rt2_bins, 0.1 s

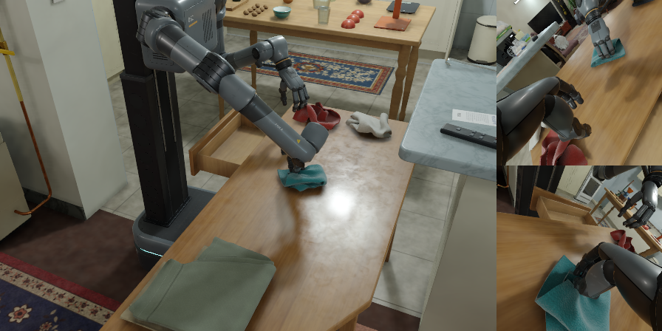R 538 -175 748, -1 0 -100, -55 84 0, 0, tips 18 42 120, 25 59 123, 6 60 123, -14 59 121. L 428 106 841, 1 -1 -100, -88 47 -1, 44, tips 17 -17 124, 26 -77 125, 6 -77 125, -15 -77 121. Base. Camera 884 -1415 1657, -32 76 -57, 93 38 -1

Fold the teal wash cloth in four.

0 128 127 128 128 128 128 255 128 129 128 128 127 128 128 126 128 128 127 128 128 128 128 128 128 128 138 128 128 128 128 128 128 128 128 128 128 128 128 128 128 128
